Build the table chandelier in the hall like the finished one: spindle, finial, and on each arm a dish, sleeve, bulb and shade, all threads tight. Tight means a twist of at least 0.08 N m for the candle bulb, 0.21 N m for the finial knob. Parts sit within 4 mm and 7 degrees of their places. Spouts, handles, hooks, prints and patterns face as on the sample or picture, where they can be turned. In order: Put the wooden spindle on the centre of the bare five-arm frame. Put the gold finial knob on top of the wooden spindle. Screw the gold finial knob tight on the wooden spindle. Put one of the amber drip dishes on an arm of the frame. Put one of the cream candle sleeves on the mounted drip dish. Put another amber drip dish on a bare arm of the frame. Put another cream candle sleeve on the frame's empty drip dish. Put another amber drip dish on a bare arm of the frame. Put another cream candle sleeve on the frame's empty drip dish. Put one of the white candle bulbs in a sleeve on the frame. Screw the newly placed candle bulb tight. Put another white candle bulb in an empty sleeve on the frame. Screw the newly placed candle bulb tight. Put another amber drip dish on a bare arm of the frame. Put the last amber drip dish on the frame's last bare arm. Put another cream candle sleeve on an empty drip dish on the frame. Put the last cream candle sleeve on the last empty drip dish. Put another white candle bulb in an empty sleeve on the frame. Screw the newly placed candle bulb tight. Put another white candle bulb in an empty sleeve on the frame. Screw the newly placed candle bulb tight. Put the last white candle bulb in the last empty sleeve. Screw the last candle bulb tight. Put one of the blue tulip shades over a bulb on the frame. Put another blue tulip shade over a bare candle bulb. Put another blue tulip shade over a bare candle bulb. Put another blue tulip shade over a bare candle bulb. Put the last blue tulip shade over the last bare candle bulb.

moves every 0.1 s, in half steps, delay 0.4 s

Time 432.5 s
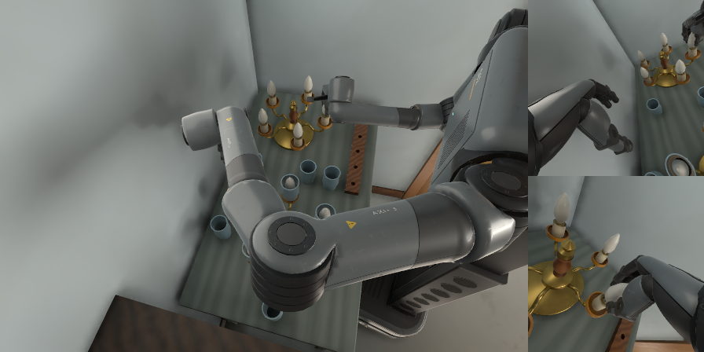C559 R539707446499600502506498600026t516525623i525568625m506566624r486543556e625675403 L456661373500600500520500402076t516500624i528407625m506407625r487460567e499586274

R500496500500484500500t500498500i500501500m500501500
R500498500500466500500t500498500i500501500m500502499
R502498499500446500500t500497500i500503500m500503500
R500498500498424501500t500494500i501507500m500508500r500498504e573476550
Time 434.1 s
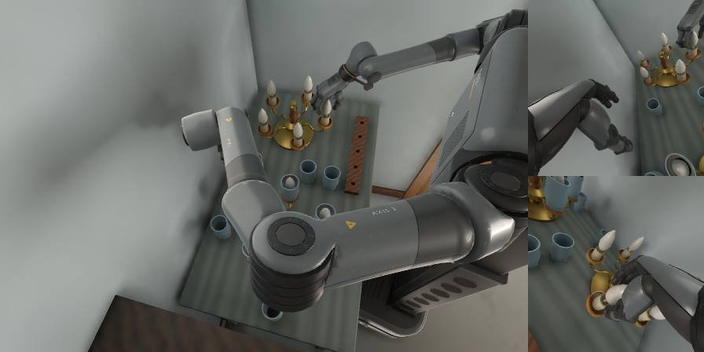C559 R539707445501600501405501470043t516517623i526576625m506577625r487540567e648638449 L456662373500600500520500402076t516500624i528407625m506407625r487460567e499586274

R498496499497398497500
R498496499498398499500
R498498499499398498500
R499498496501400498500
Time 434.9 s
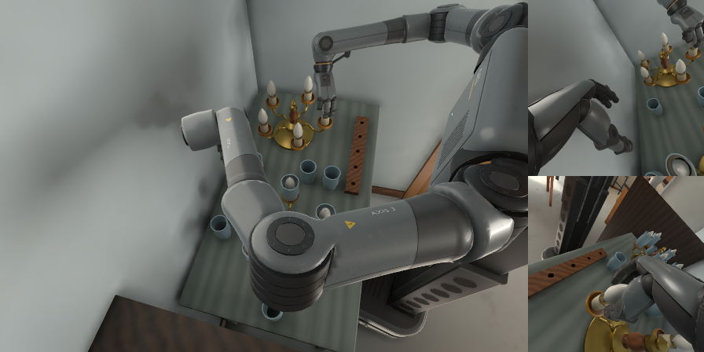C559 R539707445499600500523500403043t516517623i526576625m506577625r487540567e614637455 L456662373500600500520500402076t516500624i528407625m506407625r487460567e499586274

R501496502501432498500e457456508
R502498501501458498500
hold
R502500499500498500500
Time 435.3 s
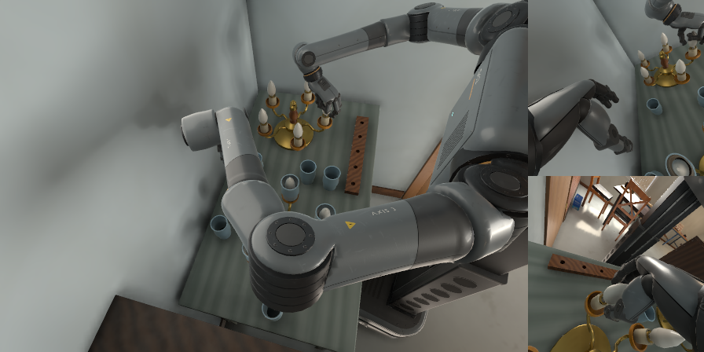C559 R538707445499600500582501443043t516517623i526576625m506577625r487540567e600632455 L456662373500600500520500402076t516500624i528407625m506407625r487460567e499586274

hold
Rt501501501i500497500m500498500
R498500501500504500500t501507501i499492500m500492500
R498500501500506500500t500512500i499488500m500488500e499494502
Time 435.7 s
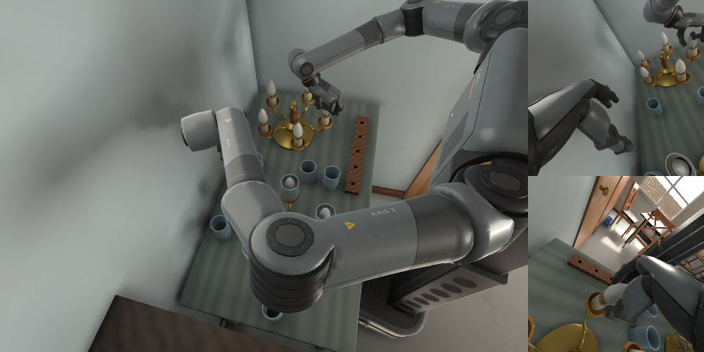C559 R539707445500600500591500459043t516517623i526576625m506577625r487540567e597629455 L456662373500600500520500402076t516500624i528407625m506407625r487460567e499586274

R499500498500508500500t500511500i499494500m500492500
R500498500500510500500t500500499i500499499m500494499
R500500500500526500500t501505499i500494499m500498499
R500500500500548500500t501511497i499491498m500496498r500500497
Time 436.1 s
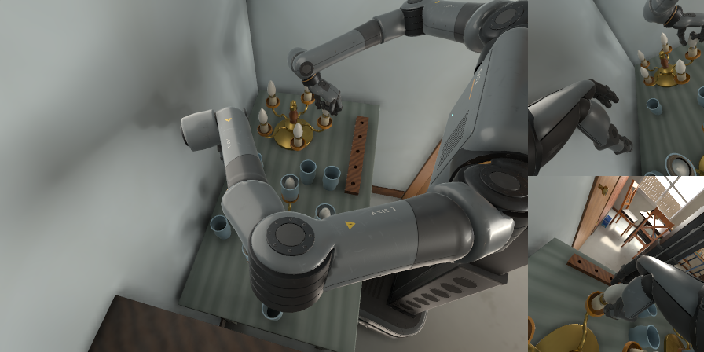C559 R539707445500600500590500456028t516524624i526569626m506568625r487540567e597629456 L456662373500600500520500402076t516500624i528407625m506407625r487460567e499586274

R500500500501570502500t501512497
R500500500501590502500r500500497
R500498500498598501500t502512497m500496498r500500497e560494514
R500498500499598502500t502514497i499491498r500500497
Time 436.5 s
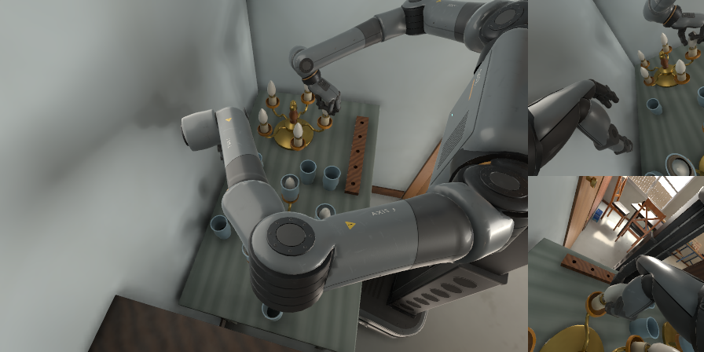C559 R539707445500600500575500434027t516524624i525568625m506566625r487540565e599629456 L456662373500600500520500402076t516500624i528407625m506407625r487460567e499586274

R500498500501600502500t502515497m500495499r500500497
R502498499501600502500t502516496m500495498r500500497e582476511
R502498499501600502500
R502498499501600502500i499490497r500501498
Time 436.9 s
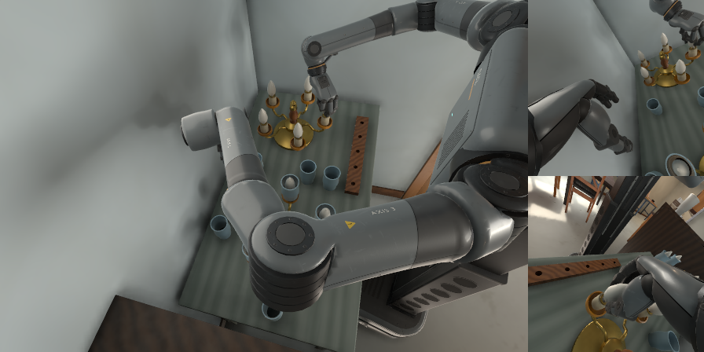C559 R539707445500600500520500402026t516524623i525568625m506566624r487540562e612628459 L456662373500600500520500402076t516500624i528407625m506407625r487460567e499586274

R502498501501590502500
R502500501501580502500
R502500501501574502500r500501499
R502498499501570502500e547498489
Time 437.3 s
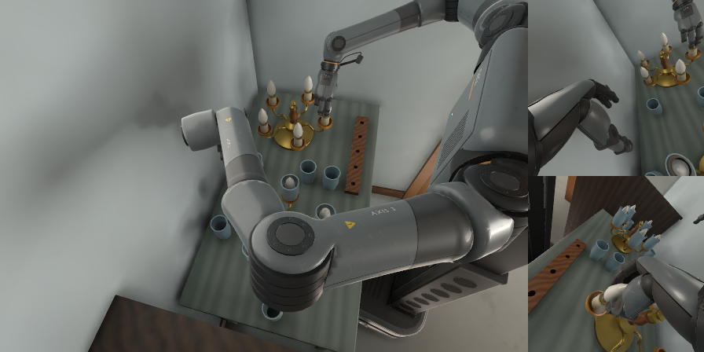C559 R539707445501600501439501421026t516525623i525568625m506566624r487541558e629622461 L456662373500600500520500402076t516500624i528407625m506407625r487460567e499586274

R501498496501568502500e556548471
R498500494501570502500e565600446
R499500496502582501500e562634419 L502498499
R501498498502594501500
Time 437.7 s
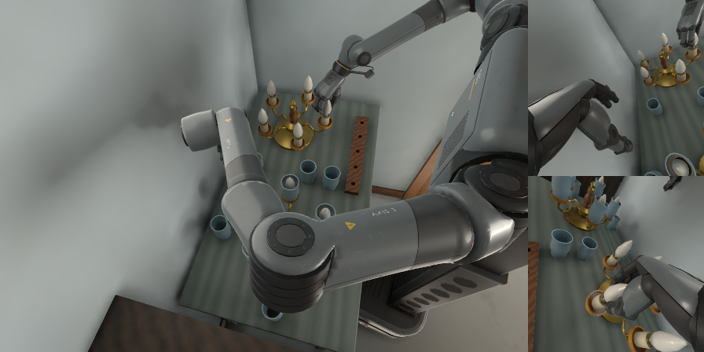C559 R539707446501600500409501459026t516525623i525568625m506566624r487542557e639618460 L456662373500600500520500402076t516500624i528407625m506407625r487460567e499586274

R502498499502600501500
R502498499504602499500
R501498498504602499500
R499500498502602499500
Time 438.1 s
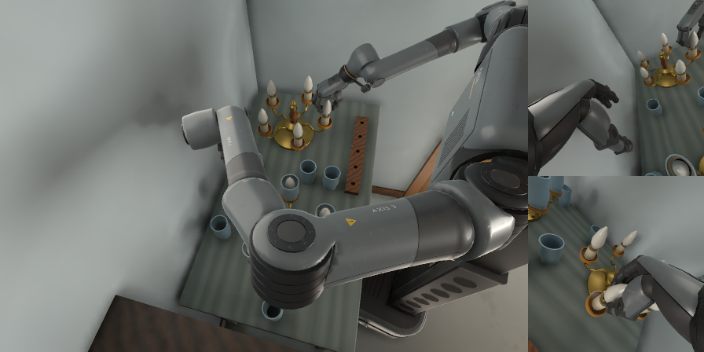C559 R539707446500600499404500528026t515525623i525568625m506566624r487542557e651642445 L456661374500600500520500402076t516500624i528407625m506407625r487460567e499586274

R499498498502600499500
R499498498504596499500t504515497r500501499
R499498498504584499500e421538450
R499498498501564498500
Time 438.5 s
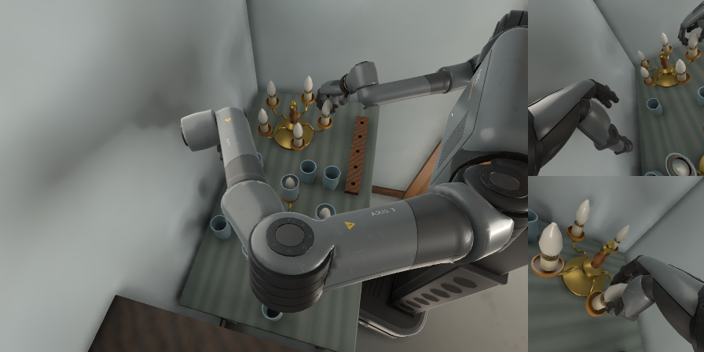C559 R539707446499600499443501582026t516525623i525568625m506566624r487542557e644663425 L456661373500600500520500402076t516500624i528407625m506407625r487460567e499586274

R499498498501534498500
hold
hold
hold
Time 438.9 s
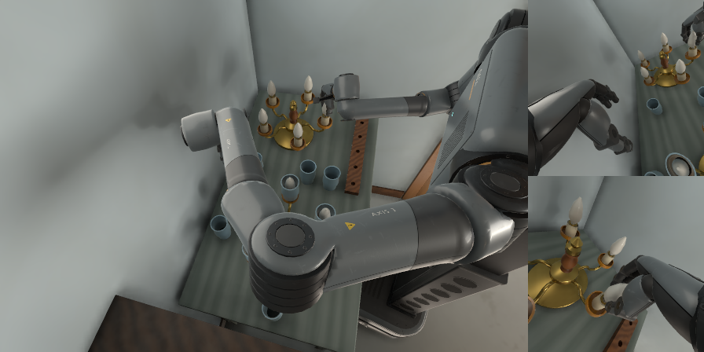C559 R539707446499600499504501600026t517525624i525568625m506566624r486543556e629672414 L456662373500600500520500402076t516500624i528407625m506407625r487460567e499586274

hold
hold
R499496498
hold
R498496501
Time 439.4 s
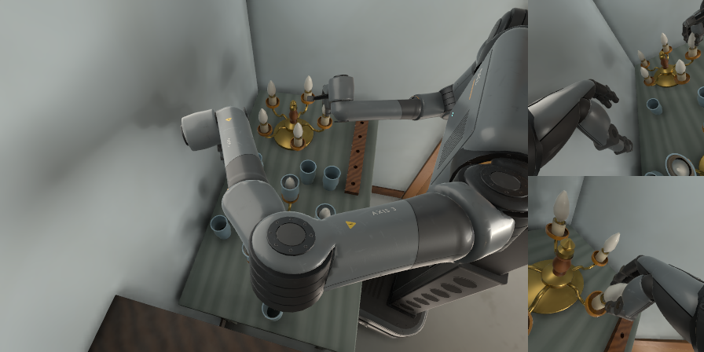C559 R539707446500600500505500600026t517525624i525568625m506566624r486543556e627673413 L456662373500600500520500402076t516500624i528407625m506407625r487460567e499586274

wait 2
R498496499500498500500t501511497i499493498m500497499
R498496499500494500500t500503500i500498500m500499500
R499496498500490500500t500499500i500501500m500501500
R499496498500484500500t501499500i500501500m500501500
R499498498500466500500t501498500i500502500m500502500
R500500500500446500500t500498500i500502500m500502500e554478536
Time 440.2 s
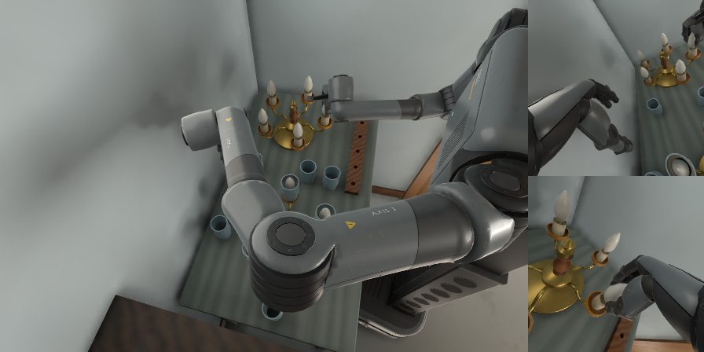C559 R539707446500600500503500600027t517524624i526569625m506567624r486543556e627673413 L456662373500600500520500402076t516500624i528407625m506407625r487460567e499586274

R502500501500424500500t500494500i501505500m500506500r500499502
R502500501500408500500i501505500m500507500r500498506
R500500500498402501500r500497507e573432571
R500500500498400501500t500499500r500498506
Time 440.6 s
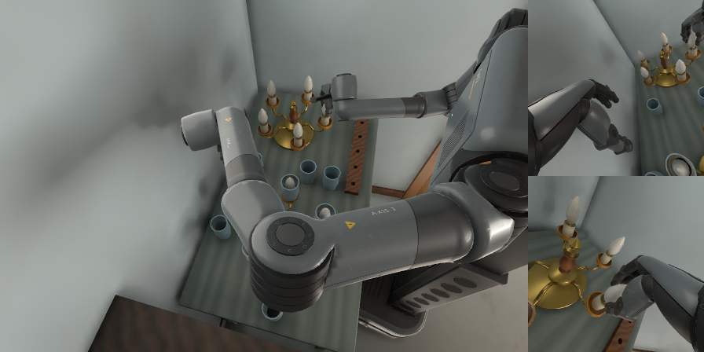C559 R539706446500600500478500598032t517522624i526571625m506570625r486543556e634670418 L456662373500600500520500402076t516500624i528407625m506407625r487460567e499586274

R501500502500400500500r500500504
R500500500499400498500r500500503
R498500501498406499500
R499500502498412501500
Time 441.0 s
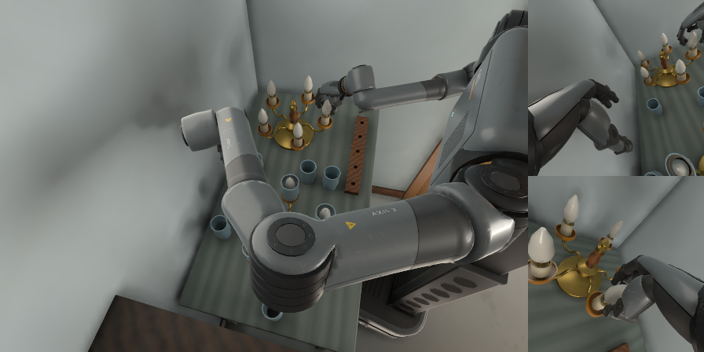C559 R539706445500600500419500558043t517517624i526576625m506576625r487540563e649656433 L456661373500600500520500402076t516500624i528407625m506407625r487460567e499586274

R501500504498416501500
R502498506498422499500
R500498506498424499500e448464530
R498498501498418499500
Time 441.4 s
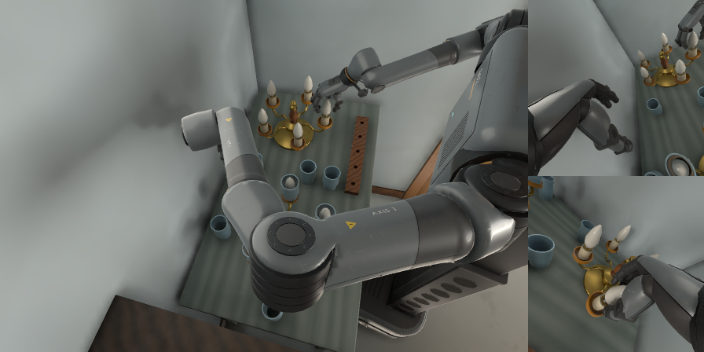C559 R539707445501600501400501498043t517517624i526576625m506577625r487540566e648634451 L456662373500600500520500402076t516500624i528407625m506407625r487460567e499586274

R499498496498410499500
R497496497498404499500
R497498497498400499500
R499500496499398498500
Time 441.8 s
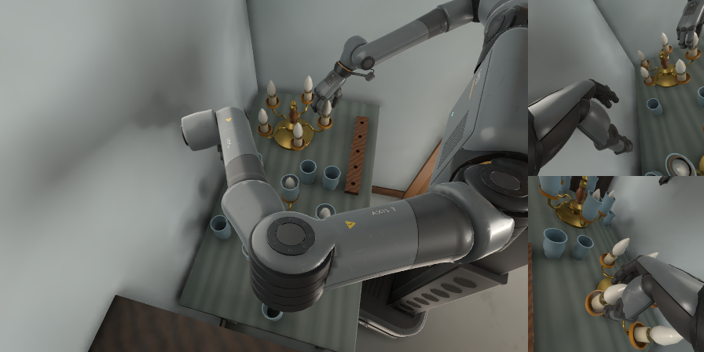C559 R539707446500600501424501435043t517517624i526576625m506577625r487540566e637624458 L456662373500600500520500402076t516500624i528407625m506407625r487460567e499586274

R499500498499400498500
R499498498499400496500
R499498498501398496500
R499498498501398498500e428498488
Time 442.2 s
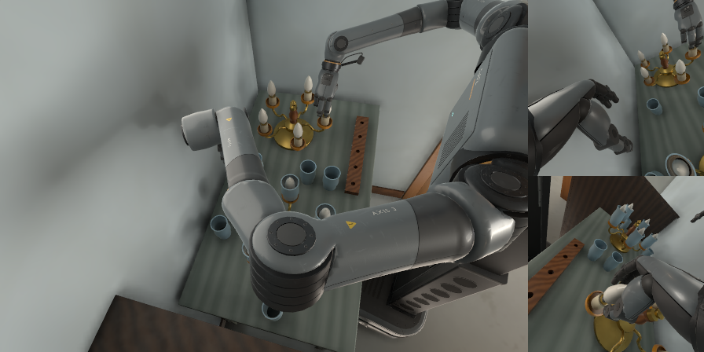C559 R539707445499600500478500402043t517517624i526576625m506577625r487540566e621631458 L456661373500600500520500402076t516500624i528407625m506407625r487460567e499586274

R502498499501402498500
R502500499501414498500e452486493
R499500498501432498500e464478498
R500498500502462499500
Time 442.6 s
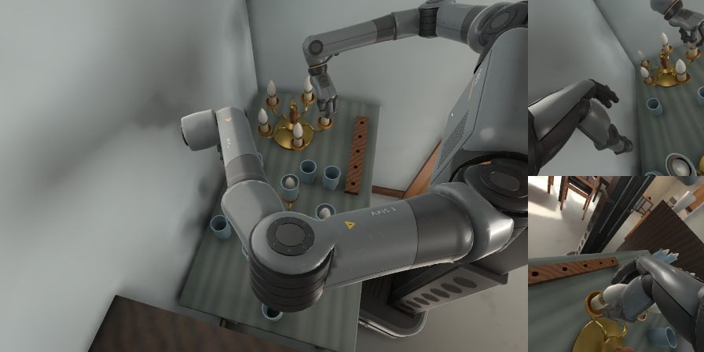C559 R538707445499600499560500420043t517517624i526576625m506577625r487540566e604633456 L456662373500600500520500402076t516500624i528407625m506407625r487460567e499586274

hold
R501500502500498500500
R501500502
hold
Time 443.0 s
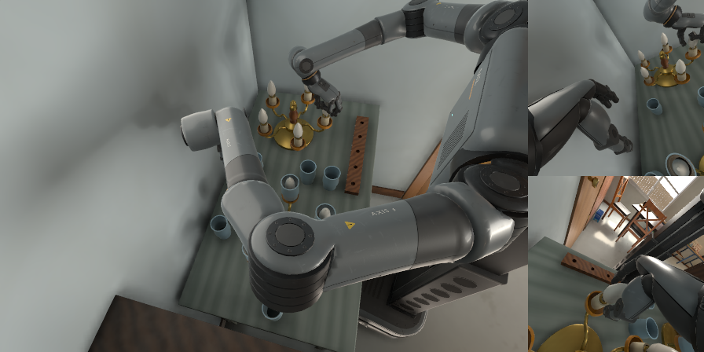C559 R538707445500600500590500457043t517517624i526576625m506577625r487540566e597629455 L456662373500600500520500402076t516500624i528407625m506407625r487460567e499586274

hold
hold
hold
R502502499
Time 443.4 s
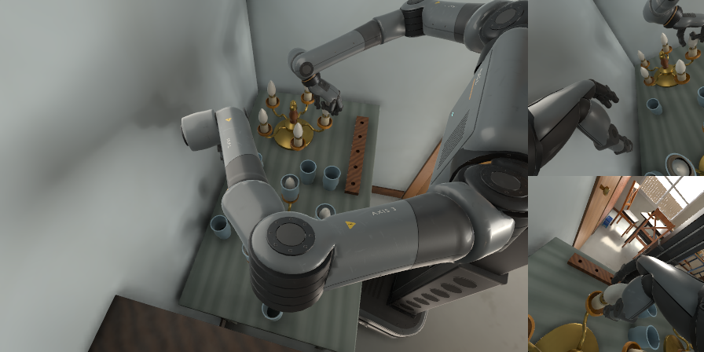C559 R539707445500600500591500459043t517517624i526576625m506577625r487540566e597629455 L456662373500600500520500402076t516500624i528407625m506407625r487460567e499586274

hold
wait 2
R500498500500504500500t500506500i499493500m500495500
R500498500500506500500t500511500i499488500m500489500
R500500500500508500500t500512500i499491500m500488500
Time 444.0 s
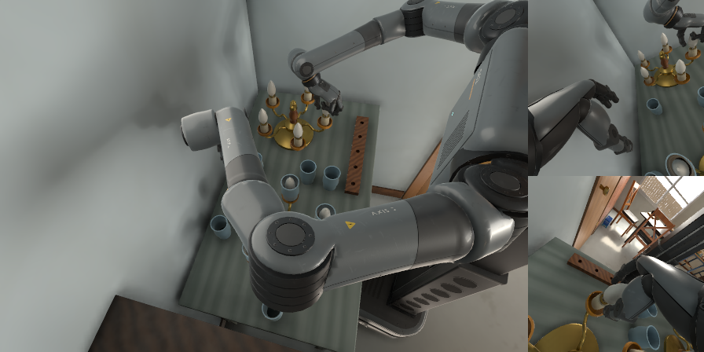C559 R539707445500600500591500459043t517517624i526576625m506577625r487540566e597630455 L456662373500600500520500402076t516500624i528407625m506407625r487460567e499586274

R500500500500512500500t500505500i500498500m500494500
R500500500500530500500t500503499i500494499m500499499
R500502500500552500500t501508498i499491498m500497498r500500499
R500502500500576500500t501512497i499490498m500496498r500500497
R500500500500592500500e552494514
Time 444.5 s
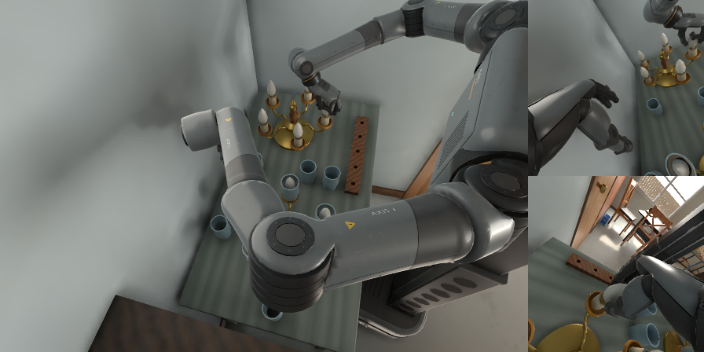C559 R539707445500600500588500453028t517524624i526570626m506567625r487540566e597630455 L456661373500600500520500402076t516500624i528407625m506407625r487460567e499586274

R500500500501598502500t502512497r500500497
R500500500499600502500t502514497m500496499r500500497
R502500499499600502500t502515496i499490497m500495498r500500497
R502500499500600500500t502516496r500500497e582476510
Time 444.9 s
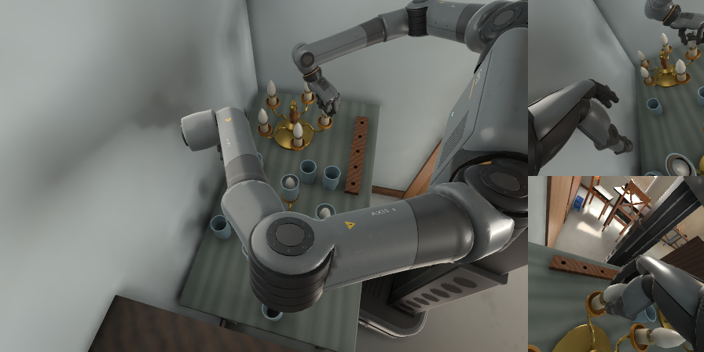C559 R539707445500600500559500419027t516524624i525568626m506566624r487540564e605630457 L456662373500600500520500402076t516500624i528407625m506407625r487460567e499586274

R502500499500600500500t503516496r500500497
R502500499501598502500r500501498
R502500499501590502500
R502500501501580502500
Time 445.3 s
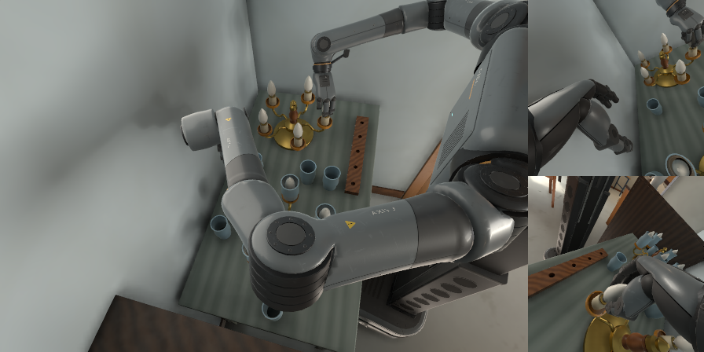C559 R539707445501600500478500403026t515524624i525567625m506566624r487540560e622627460 L456661373500600500520500402076t516500624i528407625m506407625r487460567e499586274

R502500499501574502500r500501499
R501500498501572502500e553520481
R501500496501570502500e562568461
R500500494502578501500r500501499e563610436
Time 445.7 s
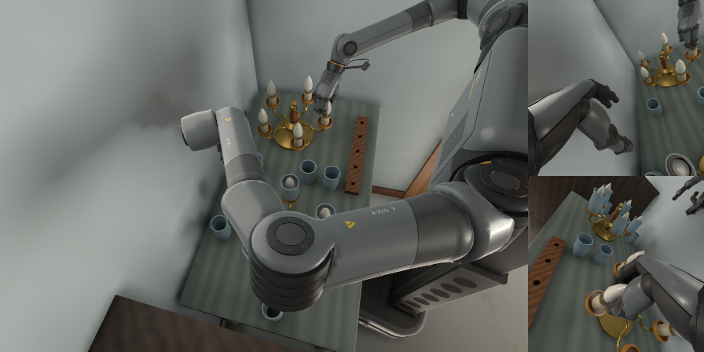C559 R539707446501600500421501439026t516524623i525568625m506566624r487541558e636620460 L456662373500600500520500402076t516500624i528407625m506407625r487460567e499586274

R501500496502592501500
R501500498502600501500
R501500498502602499500t505516497
R501500498504602499500
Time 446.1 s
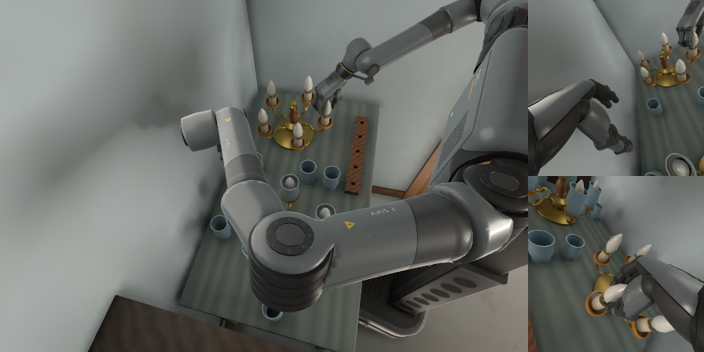C559 R539707446501600499400500491026t515524623i525568625m506566624r487542557e648632452 L456662374500600500520500402076t516500624i528407625m506407625r487460567e499586274

R501500498504600499500
R499500496502600499500
R499500496502602499500
R499500496504592499500
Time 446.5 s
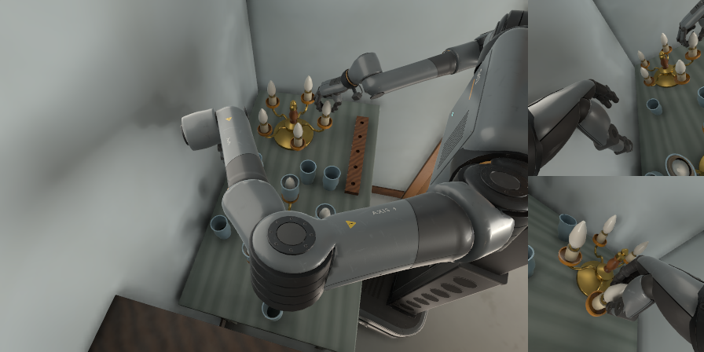C559 R539707446500600499416501555026t516524623i525568625m506566624r486543556e649657432 L456661373500600500520500402076t516500624i528407625m506407625r487460567e499586274

R497500497503574497500e425528457
R497498497501548498500
hold
hold
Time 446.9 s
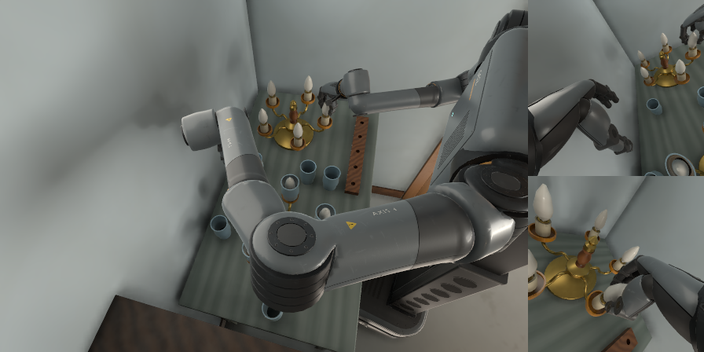C559 R540707446499600499477501597026t517524624i525568625m506566624r486543556e634671416 L456661373500600500520500402076t516500624i528407625m506407625r487460567e499586274

hold
hold
hold
R499500498500498500500t502511497i499492498m500497499
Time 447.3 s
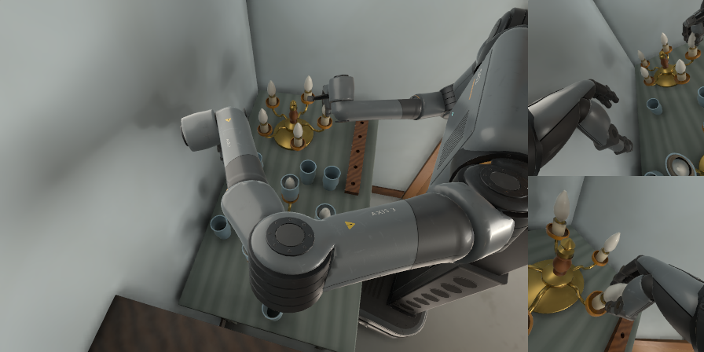C559 R540707446500600500505500600026t517525624i525568625m506566624r486543556e628672413 L456662373500600500520500402076t516500624i528407625m506407625r487460567e499586274

R499500498500494500500t501503500i500498500m500499500
R499498498500490500500t500499500i500501500m500501500
R499500498500484500500t500499500i500501500m500501500
R498500501500466500500t500498500i500501500m500502500
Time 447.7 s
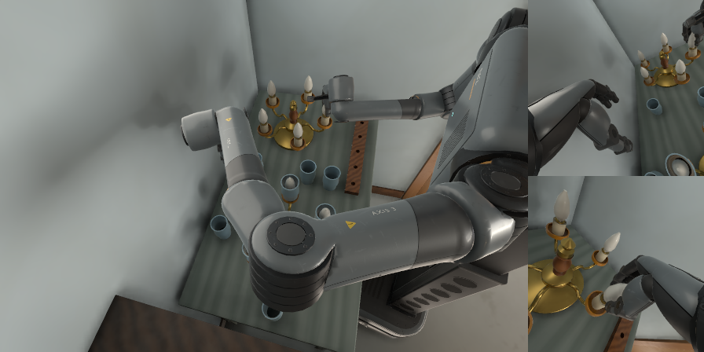C559 R540707446500600500504500600027t517525624i525569625m506566624r486543556e628672413 L456662373500600500520500402076t516500624i528407625m506407625r487460567e499586274

R498500501500446500500t500497500i500502500m500502500
R500500500500426500500t500494500i501506500m500506500r500499502e567464551
R502500501499410498500m500508500r500499505
R502500501499400498500i500504499r500498506
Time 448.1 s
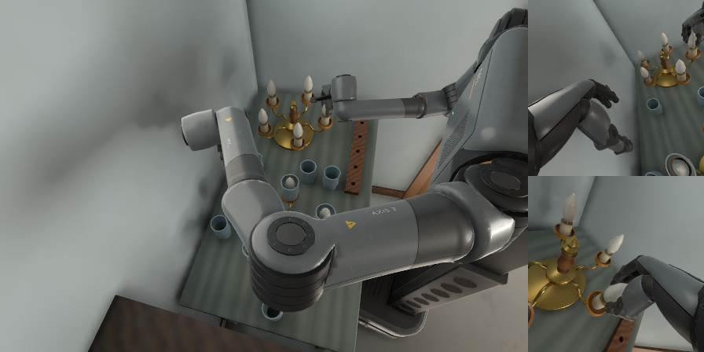C559 R539707446500600500489500599031t517523624i526571625m506568625r486543556e632671416 L456662373500600500520500402076t516500624i528407625m506407625r487460567e499586274

R501498502500398500500i500501499m500503500r500499506e560418576
R500498500498400501500r500499505
R500500500498402501500
R498500501498406501500r500500502
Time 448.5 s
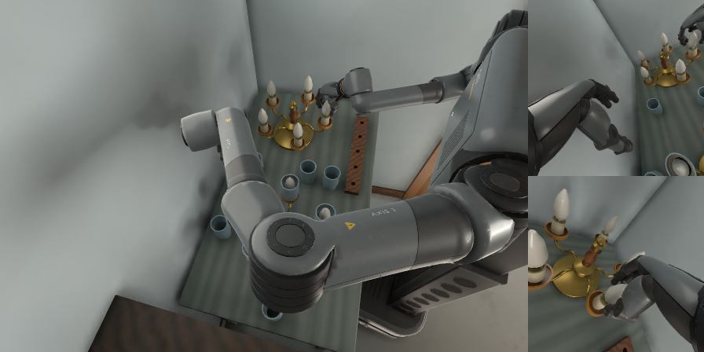C559 R539707446501600500431501572043t517517624i526576625m506576625r487541561e646661428 L456661373500600500520500402076t516500624i528407625m506407625r487460567e499586274

R499498502498410501500
R499498504498416501500
R500498506498422499500
R500498506499424498500
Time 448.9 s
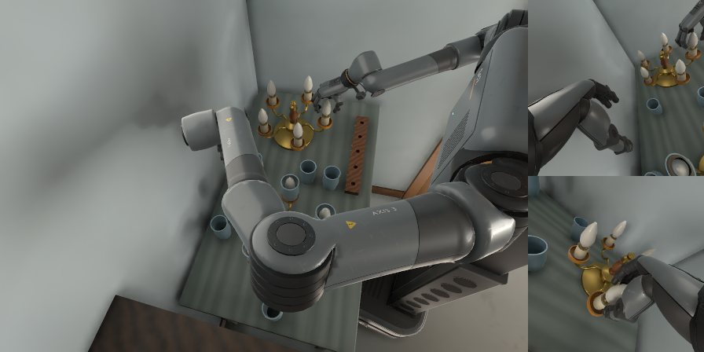C559 R539707445501600501400501506044t517517624i526577625m506577625r487540566e650639447 L456661373500600500520500402076t516500624i528407625m506407625r487460567e499586274

R499498502499418498500e450506513
R499498496498412499500
R497496497498404499500
R498496499498400499500
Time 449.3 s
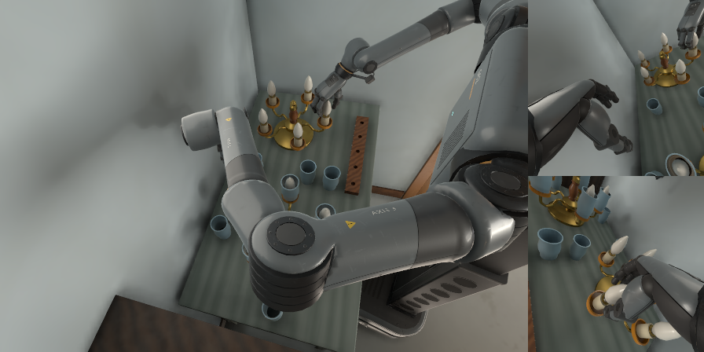C559 R539708446500600501419501442044t517517624i526577625m506577625r487540566e639622458 L456662373500600500520500402076t516500624i528407625m506407625r487460567e499586274

R498498499498400499500
R497498497499398498500
R499498496501398498500
R499498498501398496500e416502489
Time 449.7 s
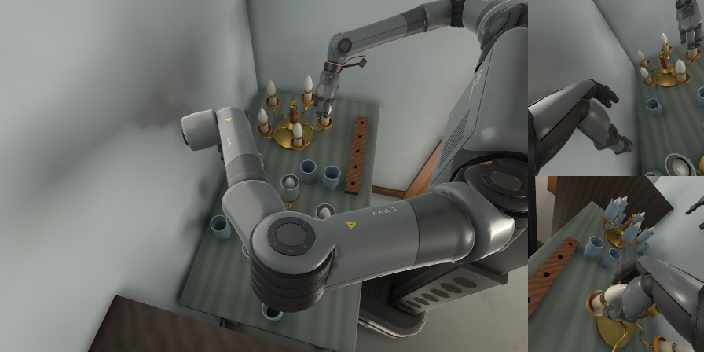C559 R539707445499600500478500402044t517517624i526577625m506577625r487540566e626629459 L456661373500600500520500402076t516500624i528407625m506407625r487460567e499586274

R500498500501400496500
R500498500501402498500
R502498499501414498500
R499498498501432498500e464480498
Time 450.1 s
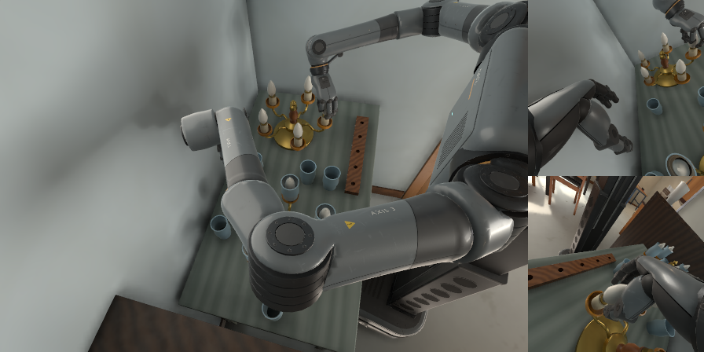C559 R539708445499600500544500410044t517517624i526577625m506577625r487540566e608632457 L456662373500600500520500402076t516500624i528407625m506407625r487460567e499586274

R500498500501460498500
hold
R500500500500498500500
R500500500
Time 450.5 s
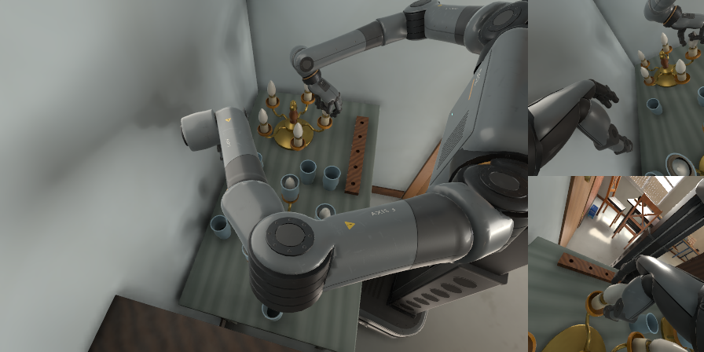C559 R539708445500600500589500453044t517517624i526577625m506577625r487540566e597631455 L456662373500600500520500402076t516500624i528407625m506407625r487460567e499586274

Rt500503500i500498500m500498500
R500500500500504500500t500508500i499493500m500492500
R500500500500506500500t500512500i499489500m500488500
R500500500500508500500t500505500i499494500m500495500
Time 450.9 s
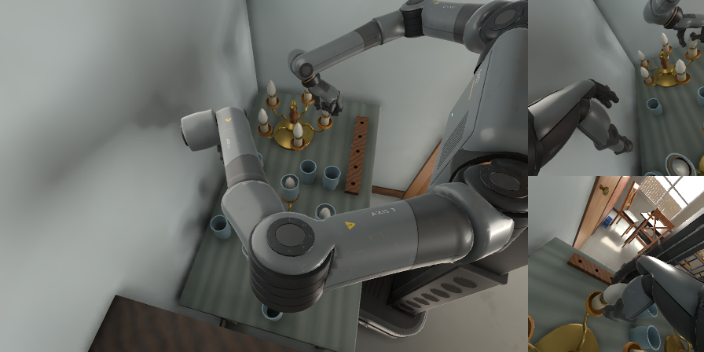C559 R539707445500600500591500459044t517517624i526577625m506577625r487540566e596630455 L456662373500600500520500402076t516500624i528407625m506407625r487460567e499586274

R500500500500510500500t500504499i500499500m500500499
R500500500500528500500t501509497i500497498m500499498r500500497
R500500500500550500500t502514496i500494498m500496498e519496507
R502500499500574500500r500500497
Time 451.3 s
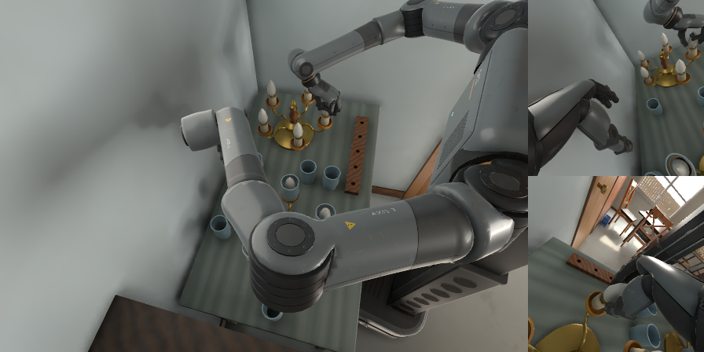C559 R539707445500600500589500455029t516524624i526570625m506568625r487540566e597630455 L456662373500600500520500402076t516500624i528407625m506407625r487460567e499586274

R502498499501592502500t502513497i499492499m500496499r500500497
R504498499501598502500r500500497
R504498499499600502500r500500497e571490515
R504498499499600502500r500500497
